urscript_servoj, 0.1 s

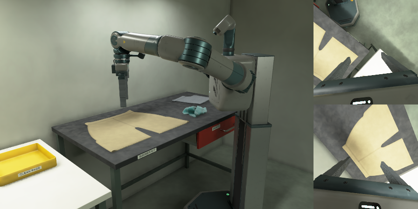R joints 116 40 -100 88 -71 98 -130, 636 -266 1163, 0 0 -100, 4 100 0, 120. L joints 118 44 -104 89 110 -96 42, 630 303 1156, 0 0 -100, 4 100 0, 121. Torso joints 705. Base. Camera 578 1380 1432, -8 -96 -27, -100 9 -2
servoj([2.0243, 0.6992, -1.7431, 1.5376, -1.2306, 1.7068, -2.2676]) # right
rq_move(17) # right
servoj([2.0650, 0.7649, -1.8174, 1.5614, 1.9191, -1.6777, 0.7349]) # left
rq_move(14) # left
set_torso([0.705])
set_base([0.000, 0.000, 0.0000])

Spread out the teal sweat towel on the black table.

servoj([2.0126, 0.7306, -1.7541, 1.5525, -1.2467, 1.6939, -2.2353]) # right
rq_move(23) # right
servoj([2.0492, 0.7447, -1.8023, 1.6472, 1.9225, -1.6449, 0.7948]) # left
rq_move(20) # left
